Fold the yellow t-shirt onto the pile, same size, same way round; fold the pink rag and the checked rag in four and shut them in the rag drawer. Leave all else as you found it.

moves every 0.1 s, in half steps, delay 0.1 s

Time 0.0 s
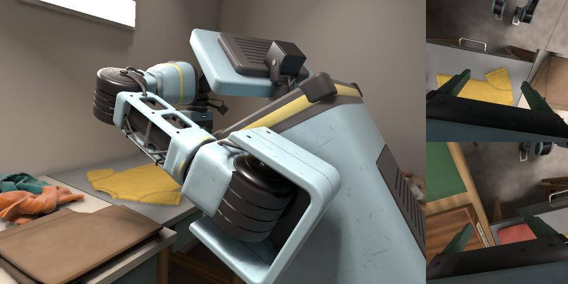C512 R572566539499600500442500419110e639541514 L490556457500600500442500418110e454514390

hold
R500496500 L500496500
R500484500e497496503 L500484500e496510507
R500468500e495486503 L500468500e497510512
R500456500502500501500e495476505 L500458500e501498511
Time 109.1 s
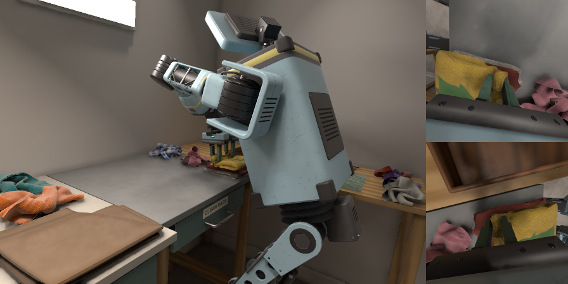C512 R525586571509599494585489448022e581528623 L509587545509599495415510553021e460496497

hold
R500500500
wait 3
R500502500
R500504500 L500502500
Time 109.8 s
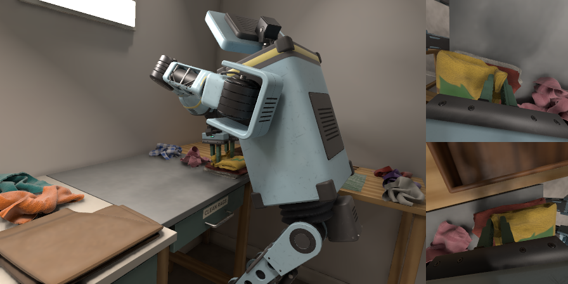C512 R525586571509599494585489448016e581528623 L509587545510599495416511552016e460496497

R500506500 L500504500
L500506500
R501504498 L500506500
R501506498 L500506500
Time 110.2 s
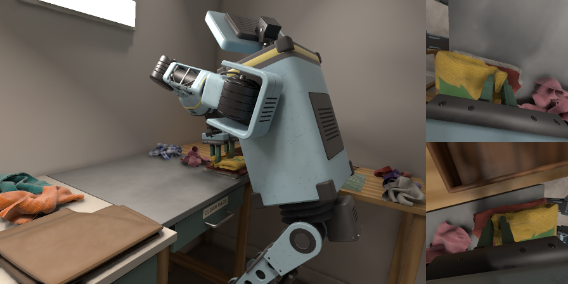C512 R525587571509599494585489448016e581528623 L509587545510599495416511552016e460497497

R502506501
R502504501 L501502498
R500504500 L501502498
L500502500
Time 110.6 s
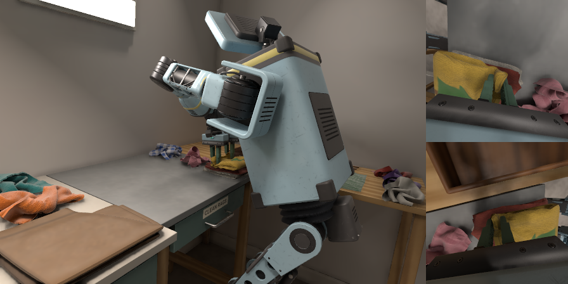C512 R526588571509599494585489448016e581529623 L509588545510599495416511552016e460497497

R500502500 L500504500
R500504500
hold
L500502500
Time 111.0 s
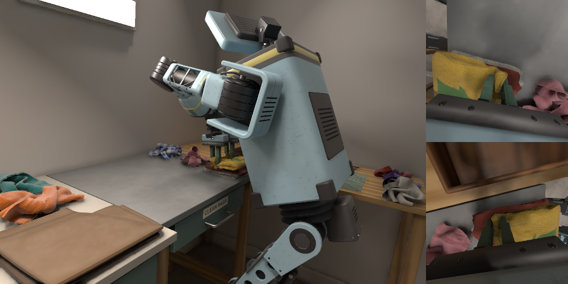C512 R525589571509599494585489448016e581529623 L509589545510599495416511552016e460497497

R500502500 L500504500
R500504500
hold
hold
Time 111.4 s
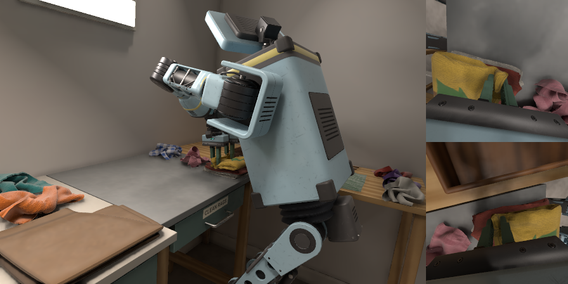C512 R525589571509599494585489448016e581529623 L509589545510599495416511552016e460498497

hold
L500502500499500502500
R500502500 L500504500499498502500
R500504500 L500506500
R500508500 L501508498
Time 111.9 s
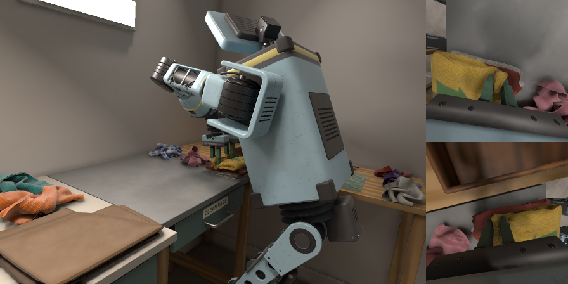C512 R525589571509599494585489448016e581529623 L509589545509599495415510552016e460498497

R500510500 L501508498
R500508500 L500508500
R499508502 L500508500
R499508502 L500508500
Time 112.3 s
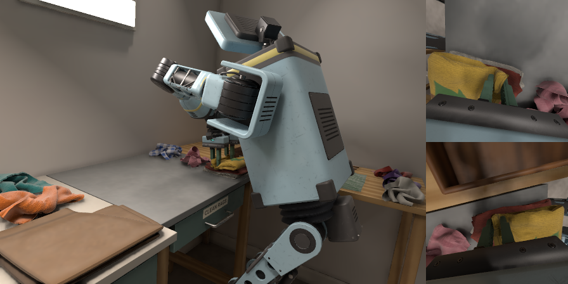C512 R525591571509599494585489448016e581530622 L509591545509599495415510552016e460498498

L500506500
R500504500
hold
hold
R495504505502500501512 L495504503500502500512
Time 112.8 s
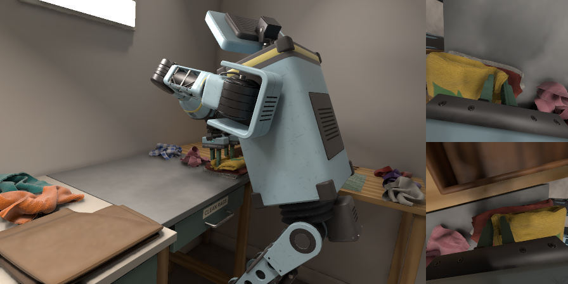C512 R525591571509599494585489448016e581530622 L509591545509599495415510552016e460499498

R492504508 L490504506
R492504506 L493504504
hold
hold
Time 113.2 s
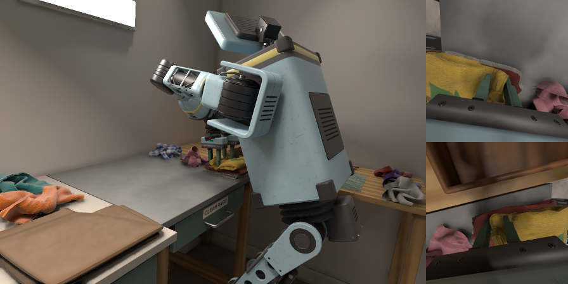C512 R524592572509599495585489448028e581530622 L508592546509599495415510552028e460500498

hold
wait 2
R495504505497500495512 L493504504495500495512
R490504508492500490500 L490506506490500489500
L491506504
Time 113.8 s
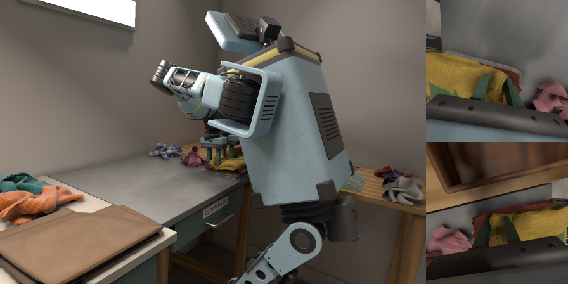C512 R524592572512599493584486448036e580531622 L508592546512599492416514552039e459501497

R497502503499500498500
L499502502500500500500
hold
hold
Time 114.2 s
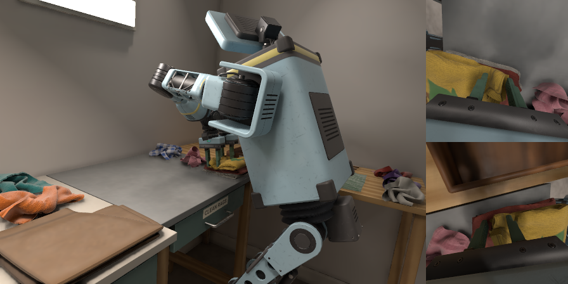C512 R523592573514599491584483448040e579531622 L507592546514599491416517552040e458503497

hold
R495504505500500500512 L495502503500500500511
R490504506 L490504506501500498500
R491504504501500498500
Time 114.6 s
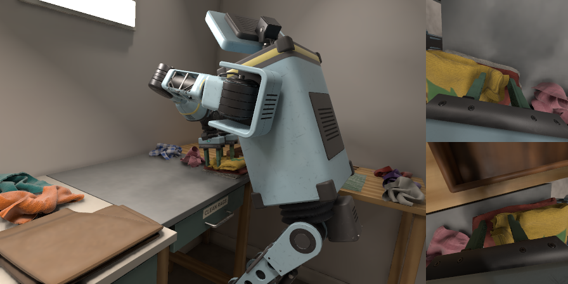C512 R523592573514599491584483449051e579531622 L506592547514598491416517552050e458503497

R495502503
hold
hold
L498502501
hold
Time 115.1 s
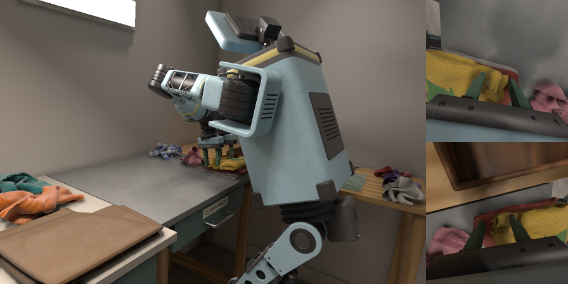C512 R522592573515598491584482449051e577531622 L506592547515598491416518552050e458504496

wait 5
R499494502 L498494501
R499484504501502502500 L495482503501500502500
R497474503 L495472503e501474496
R498466501 L498466501e501474496
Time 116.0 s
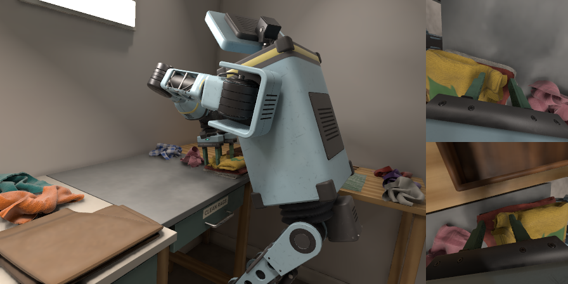C512 R522590574514599491584483448052e578530622 L505590547514599491416517552051e457503496

R496462501 L499462502e496476491
R497462503 L498462501e498480493
R497462503 L498462501e500478494
R498464501 L498464501e500480494
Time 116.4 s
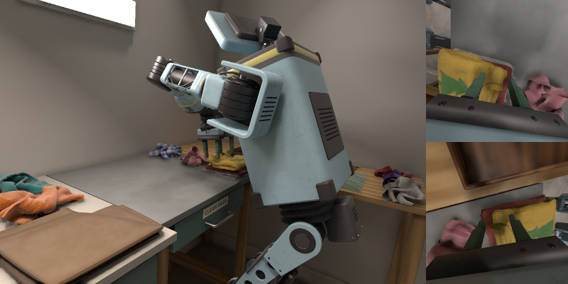C512 R521582574514599491584483448052e578527623 L505582548514599491416517552051e457497494

R500470500 L499470502e498486493
R500478500 L500478500e499488496
R500488500 L500488500
hold
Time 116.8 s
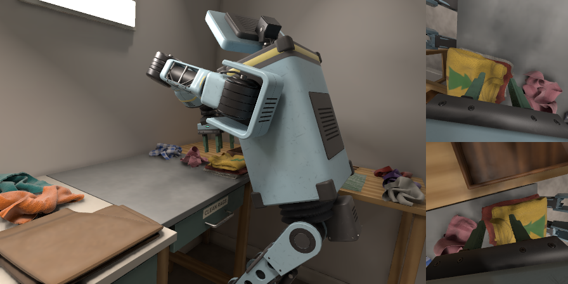C512 R521576574514599491584484448052e577523623 L505576548514599491416516552051e457494493

hold
R500500500 L500500500
R500500500500500500494 L500500500500500500494
R498502499 L499504502
R497506497499498502500 L501506502502498501500
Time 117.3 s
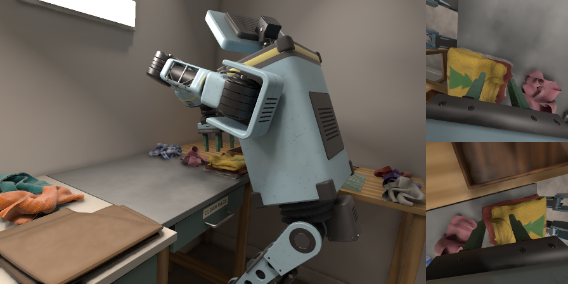C512 R521576574514599491584484448046e577523623 L505575548514599491416517552045e457493493

R498510499501498504494 L501510502503498503494
R498510499503500505500 L499510502503500505500
R500510500505500505494 L499510502502500507494
R499510502505500505500 L499510502504500507500
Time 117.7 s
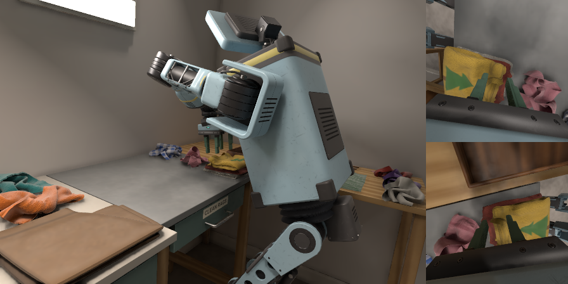C512 R520577574511599493584487448034e577524623 L505577548512599493415514552033e458493494

R499510502503500505494 L500510500505500505494
R499508502503500505500 L500508500
R500504500501500502494 L498504501501500502494
hold
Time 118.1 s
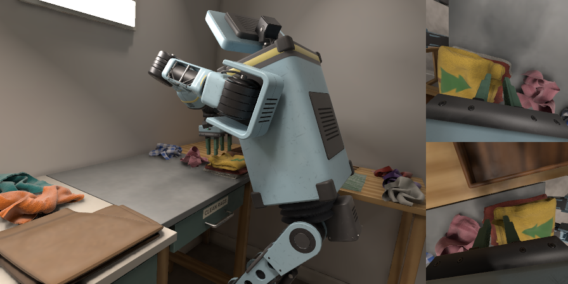C512 R520579574508600495585491448022e579525623 L505579549508600495415509552021e459493495

L500500500
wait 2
R500504500 L500502500498502499500
R499506502 L501506498
R499508502 L500508500
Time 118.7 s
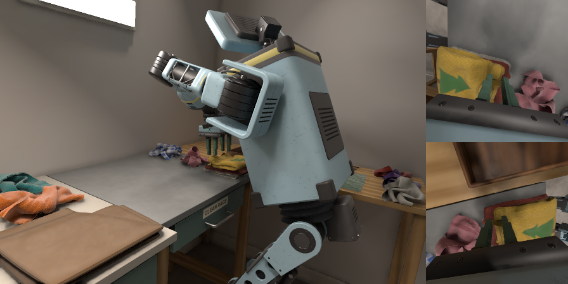C512 R520580574508600495585491448022e579525623 L504580549508600495415509552021e459493495

R498508499 L500508500
R498508499 L499508502
R499510502 L498510501
R499510502 L498512501
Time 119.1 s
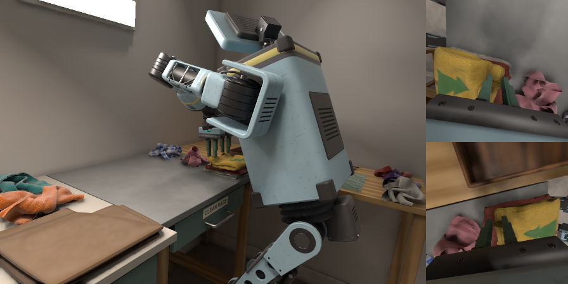C512 R520582574508600495585491448022e578526623 L504582549508600495415509552021e459494495

R498510501 L498510501
R498510501 L498510501
R498512501 L498512501
R498512501 L498512501
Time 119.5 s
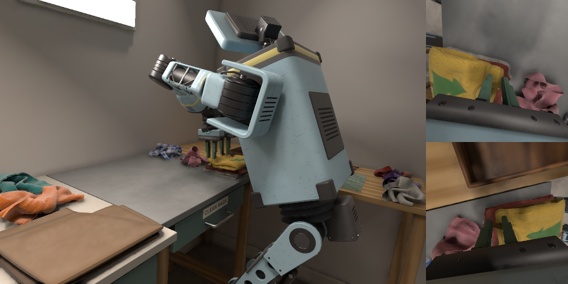C512 R519584575508600495585491448022e579527623 L504584549508600495415509552021e459496496

R498512501 L498510501
R498510501 L498510501500500500497e503498503
R495510503 L498512501e503498503
R495510503 L495510503e501504502
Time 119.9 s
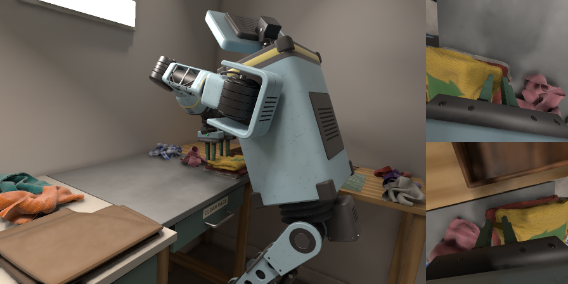C512 R519586575508600495585491448022e578528622 L503586549508600495415509552018e459497496

R495510503 L495510503e499508502
R495510503 L495510503
R498512501 L498512501
R498510501e498496499 L498510501500500500503
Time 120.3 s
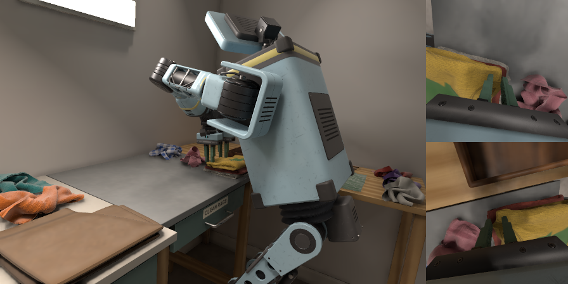C512 R518588576508600495585491448022e578529622 L502588550508600495415509552018e459498497

R498512501 L498512501
R497510503 L498512501
R499512502 L498512501500500500497
R499510502502500501497 L499510502
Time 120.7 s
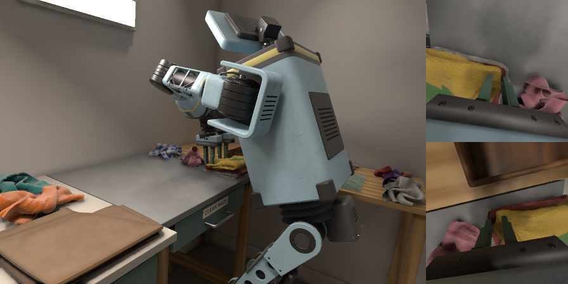C512 R517591576508600495585491448022e577529622 L502591550508600495415510552021e459500497

R500510500502500501508 L499510502
R500510500 L498508499
L498506499
hold
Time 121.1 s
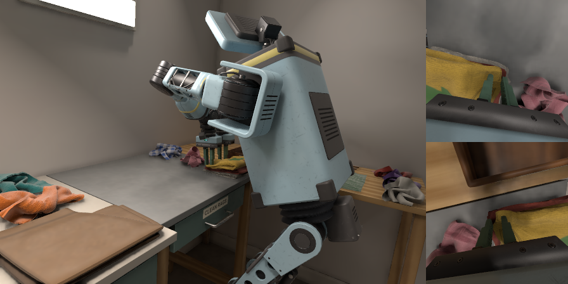C512 R517592576508600496585491448020e577530622 L502592550508600495415510552018e459501497

R499504502 L498506501499500502503
hold
L500504500
L500504500502500501497
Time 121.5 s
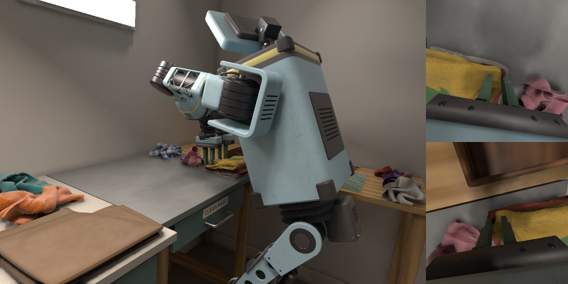C512 R517592576508600496585491448020e577530622 L502592550508600495415510552021e459501497

hold
hold
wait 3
L498504499500500500503
hold
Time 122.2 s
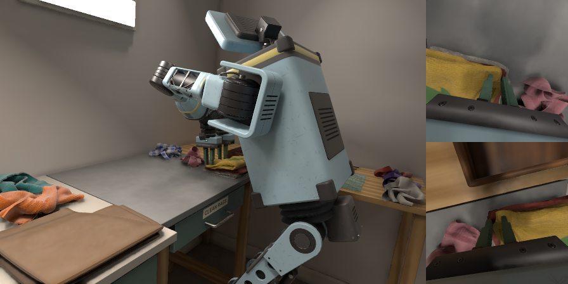C512 R517592576508600496585491448020e577530622 L502592550508600495415509552018e459501497

L498504499499500502497
hold
L499504502
hold
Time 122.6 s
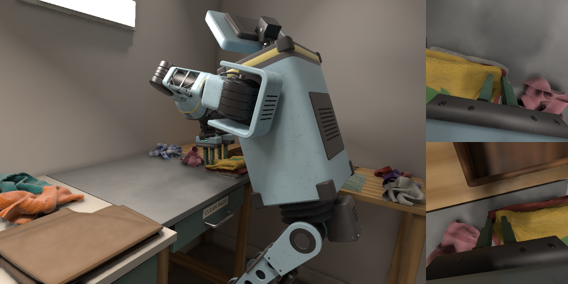C512 R517592576508600496585491448020e577530622 L502592550508600495415509552018e459501497

hold
hold
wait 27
R499494502 L496492501
R499484502500502500500 L496482501
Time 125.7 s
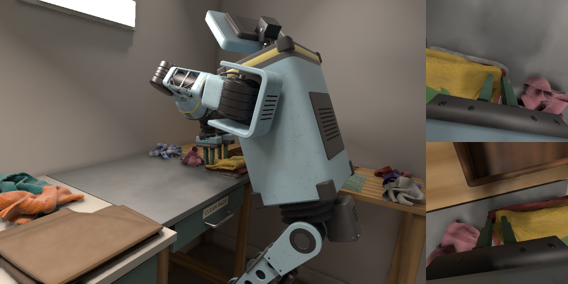C512 R517592576508600496585491448020e577530622 L502592550508600495415509552018e459501497

R499474504 L496474501500500500500
R499468502498500499500 L498468501498500499503
R500464500499500498500 L499462502499500498500
R502462499497500495500 L502460501497500495500
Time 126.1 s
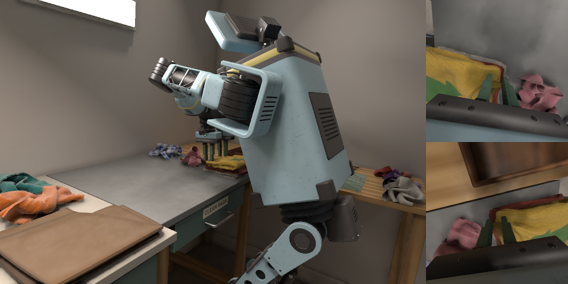C512 R517586576508600495585490448020e577528622 L501586551508599494415510552021e459498496

R505460495495500495500 L503460497495500495500e496480491
R508458494496500493500 L508458494496500493500e496480491
R513462491494500490500 L515462492494500490500e494488490
R515466490494500490500 L516466488494500490500e492494490
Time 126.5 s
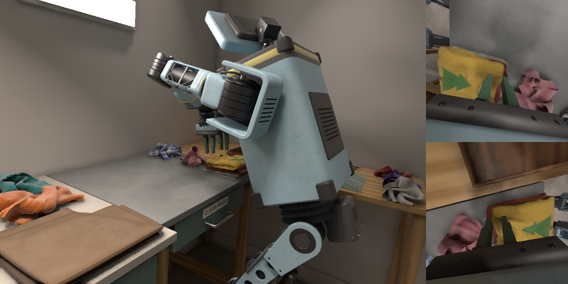C512 R519577575513599492584485448020e577525623 L503577550513599492416515552021e458494494

R518474488492500490500 L516474486492500490500e495498495
R518480486492500490500 L520480487492500490500
R522484487494500490500 L522486487494500490500
R524486486494500490500 L524486486494500490500
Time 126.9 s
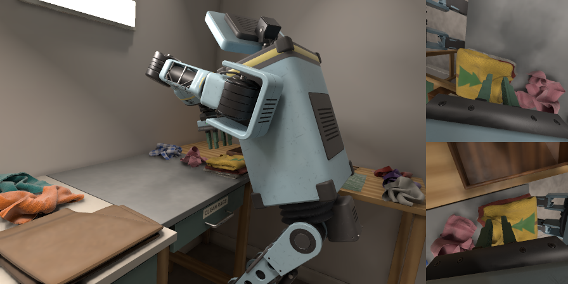C512 R523572573520597487583476449020e576523623 L507571547520597487417524551021e456494493

R525490484494500490500 L525490484494500490500
R523494485494500490500 L524494486494500492500
R520496487496500493500 L522496487494500492500
R517498490495500495500 L517498490496500493500
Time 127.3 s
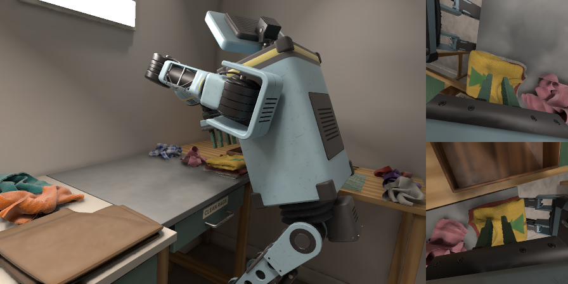C512 R528570570527595483581469450020e577522623 L512569544526595483419531550021e456495492

R510500494 L510500494
R505500497499500498500
hold
hold
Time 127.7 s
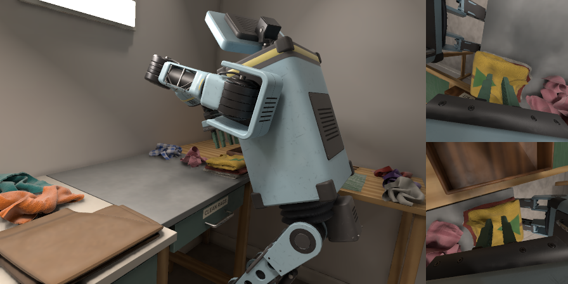C512 R530569568529594482580466450020e577523623 L514569543529594482420534549021e456496492

R509500490499498498494e498494499 L514502493499500498494e503496503
R518500478499498496500 L529502485497498495500
R531502471497500495500 L537502477497500495495
R539506469496500493496 L540504474495500495500
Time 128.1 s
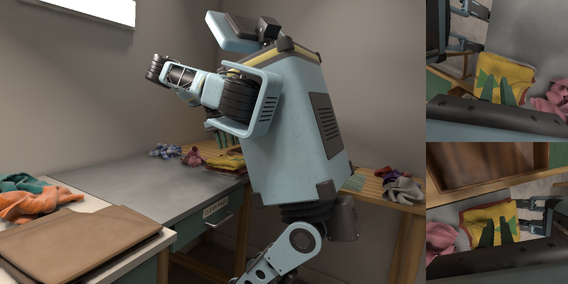C512 R532569565531593482580464451014e577522623 L517570541531593481420536548010e456495493

R541506470496500493500 L541506472497500495497
R538508473 L538510473497500495500e505502505
R533516476499500498500 L535516476
R528522481 L530522481
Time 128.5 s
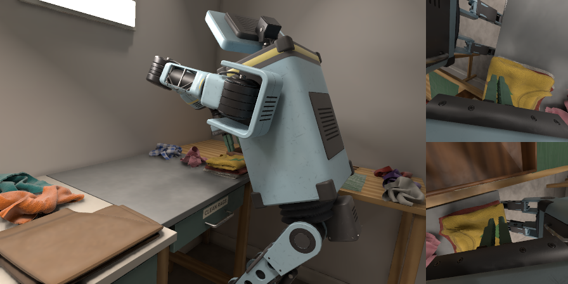C512 R541571559534592479578460452009e579524623 L526571535534592479422540548004e457497494

R523528485 L523528485
R517532490500500500503 L515532490
R510522494500500500503 L508522494
R502506499500500500496
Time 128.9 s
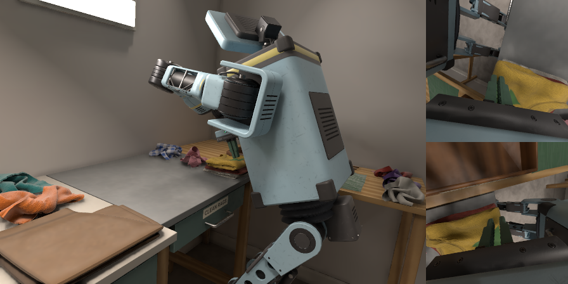C512 R545577556535591479578459452012e581527623 L530577532534591478422540548004e458499496

L500500500
hold
hold
hold
hold
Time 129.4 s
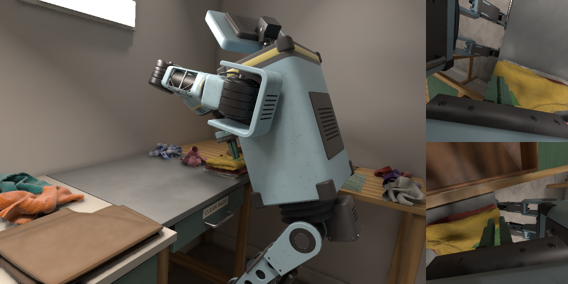C512 R545578556535591479578460452007e581527623 L531578532534591479422540548004e458500496

hold
R500502500
R501504498 L499502502501500498500
R501508498498502499503 L499506502
R501508498498502499503 L500508500
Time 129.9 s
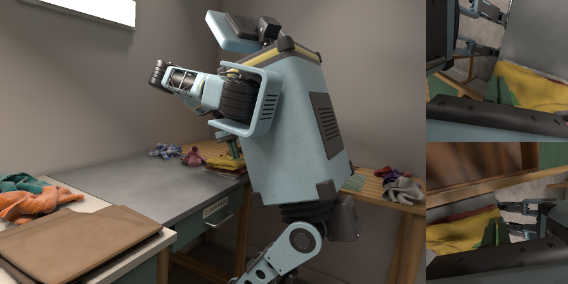C512 R545578556535591479578460452007e581528623 L530578532535591479422541548004e458500496

R502508501 L502508499
R502510499 L502510499
R502510499 L501510498
R500510500 L501510498
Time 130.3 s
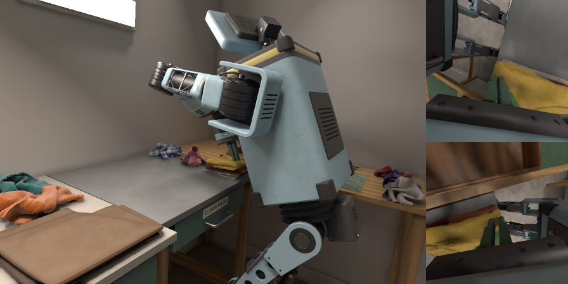C512 R546580556535591478577459452010e582529623 L531580532535591479422541548004e458501496

R500512500500500500503 L500512500
R501512498500500500503 L502512501
R502512499500498500496 L502512501e505502505
R502512501 L502512499e501500502
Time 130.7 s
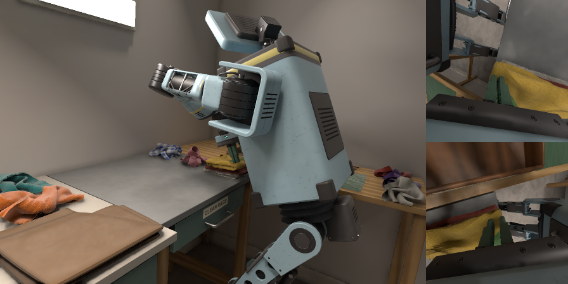C512 R546583556535591478577459452007e582530622 L531582532535591479422541548004e458503497

R502512501 L501510498e501504502
R500510500 L501510498e503502503
R501510498500502500497 L501512498e503504503
R501512498 L502512501
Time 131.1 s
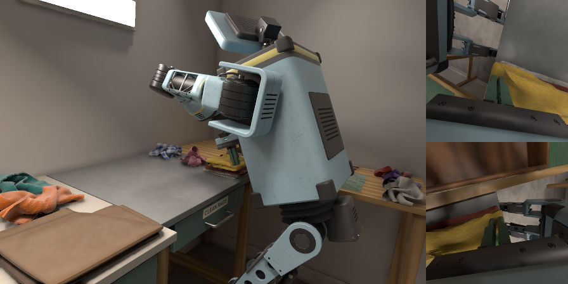C512 R546585556535591478578459452000e582531622 L531585532535591479422541548004e459503497

R502512501500500500507 L502512501
R500510500 L500512500
R501512498 L500512500
R501512498 L501512498
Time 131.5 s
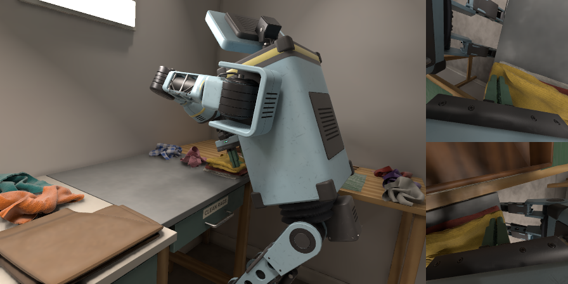C512 R546587556535591478578459452004e583532622 L531587532535591479422541548004e459505498

R502512501 L501512498
R502512501 L500512500
R502512499 L502512501
R501512498 L502512499
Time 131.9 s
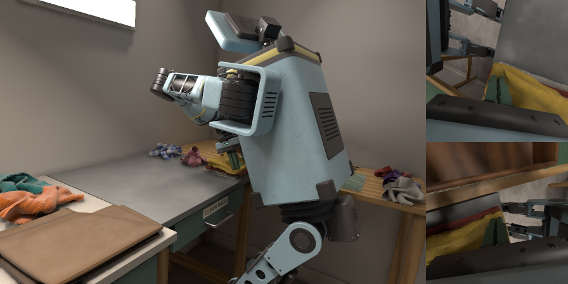C512 R547590556535591478578459452004e583534622 L532590532535591479422541548004e459506498

R500510500 L501510498
R500510500 L500510500
R502510501 L500510500
R502510501 L501510498
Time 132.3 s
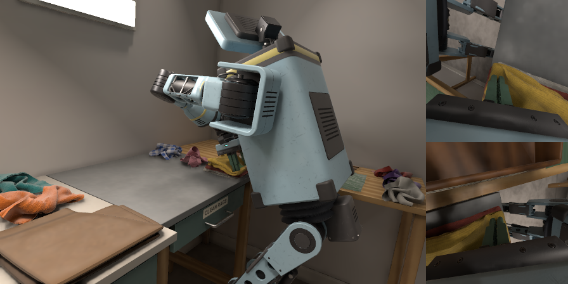C512 R547592555535591478578459452004e583535621 L532591531535591479422541548004e460508498

hold
R500500500 L500500500
hold
hold
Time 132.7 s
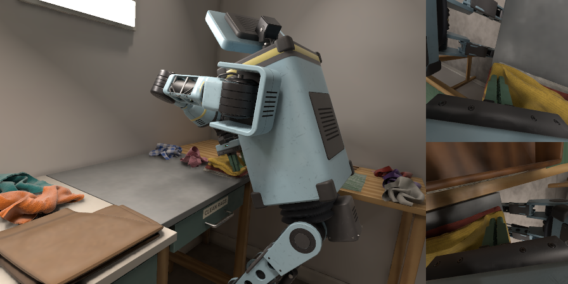C512 R547592555535591478578459452004e583535621 L532591531535591479422541548004e460508499

R499502502 L498502499
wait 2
R500488500 L498490499
R499474502502500501500 L498476499499500502500
R497462503 L496462501
